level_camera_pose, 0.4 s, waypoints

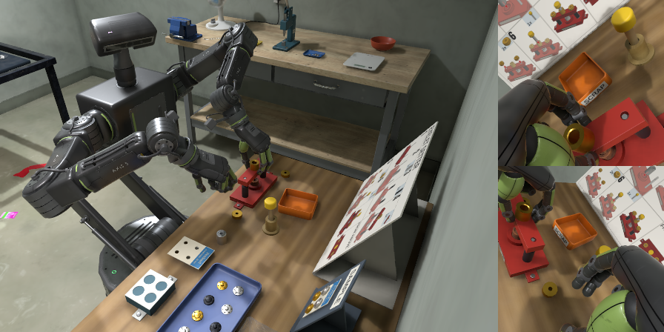R -91 619 766, -3 98 17, 99 1 16, 40, tips 15 19 124, 24 74 125, 6 74 125, -10 40 66, -21 39 60. L 16 674 926, 1 100 1, -86 1 50, 26, tips 15 -26 124, 23 -67 125, 6 -67 125, -10 -40 59, -21 -39 54. Base. Camera 761, 0 59 81, 100 0 0
R477655442497598517599501516040t500500500i500500500m500500500r500500500l500500500 L504669482501600501414501550026t500500500i500500500m500500500r500500500l500500500 B500500500

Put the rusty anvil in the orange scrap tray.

R483655450497599514599501514040 L506657486501600501415501553011t503470489i498514496m500516494r500499497l500499498
